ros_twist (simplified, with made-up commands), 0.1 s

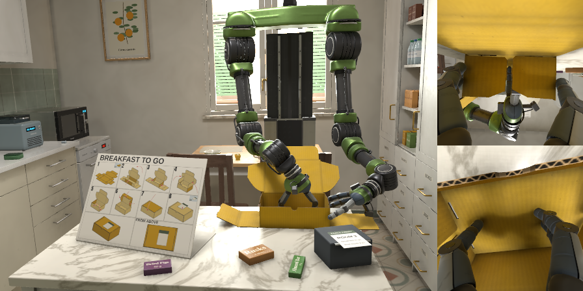R 521 19 883, 0 1 -100, -6 -100 -1, 94, tips 0 -56 147, 12 48 150, -12 62 149. L 512 126 902, -3 -88 -47, 100 -6 5, 126, tips 0 86 138, 12 -78 144, -12 -85 139. Base. Camera 1841 -30 1381, -97 -16 -18, -16 99 -4

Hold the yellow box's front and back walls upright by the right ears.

right_twist: {linear: {x: 0.009, y: -0.041, z: 0.218}, angular: {x: 0.44, y: -0.05, z: 0.02}}
right_gripper: {position: 0.105}
right_thumb: {thumb_x: 0.000, thumb_y: 0.000, thumb_z: 0.000}
right_index: {index_x: 0.000, index_y: 0.021, index_z: -0.013}
right_middle: {middle_x: 0.000, middle_y: -0.108, middle_z: 0.013}
left_twist: {linear: {x: 0.000, y: 0.000, z: 0.000}, angular: {x: 0.00, y: 0.00, z: 0.00}}
left_gripper: {position: 0.126}
left_thumb: {thumb_x: 0.000, thumb_y: 0.000, thumb_z: 0.000}
left_index: {index_x: 0.000, index_y: 0.000, index_z: 0.000}
left_middle: {middle_x: 0.000, middle_y: -0.012, middle_z: -0.009}
cmd_vel: {linear: {x: 0.000, y: 0.000}, angular: {z: 0.00}}
